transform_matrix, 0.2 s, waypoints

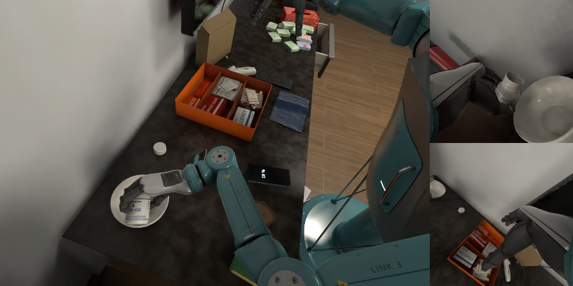R 530 -202 410, 0 0 -100, 100 0 0, 96, tips 15 -12 123, 21 106 124, 4 106 125. L 708 250 130, 43 40 -81, -65 -48 -58, 46, tips 15 -13 124, 21 -73 125, 4 -74 125. Camera 524 443 679, 10 -62 -77, -95 -30 12
right matrix: 0.000 1.000 0.000 0.530 1.000 0.000 0.000 -0.202 0.000 0.000 -1.000 0.410; gripper: 0.096; thumb: 0.015 -0.012 0.123; index: 0.021 0.106 0.124; middle: 0.004 0.106 0.125
left matrix: 0.624 -0.653 0.430 0.708 -0.780 -0.483 0.399 0.250 -0.053 -0.584 -0.810 0.130; gripper: 0.046; thumb: 0.015 -0.013 0.124; index: 0.021 -0.073 0.125; middle: 0.004 -0.074 0.125

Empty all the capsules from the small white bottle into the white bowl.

left matrix: 0.611 -0.705 0.361 0.708 -0.763 -0.402 0.507 0.267 -0.212 -0.585 -0.783 0.125; gripper: 0.031; thumb: 0.016 -0.027 0.122; index: 0.021 -0.064 0.123; middle: 0.004 -0.069 0.124
